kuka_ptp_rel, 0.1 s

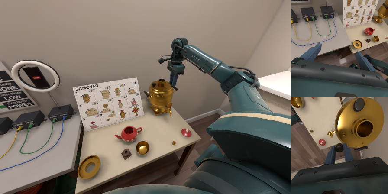R joints 84 68 -63 80 -96 111 -61, 462 -481 291, 0 1 -100, 94 -33 -1, 25. L joints -6 63 39 123 -83 86 -17, 389 353 316, 53 -48 -70, -67 -74 0, 110. Torso joints 326. Base. Camera 103 -48 570, 68 -44 -58, -55 -84 0

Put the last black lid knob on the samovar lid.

R: PTP_REL {A1 0.66, A2 -1.19, A3 -0.27, A4 -2.53, A5 -0.91, A6 0.00, A7 -8.19}
R: GRIP(17.1)
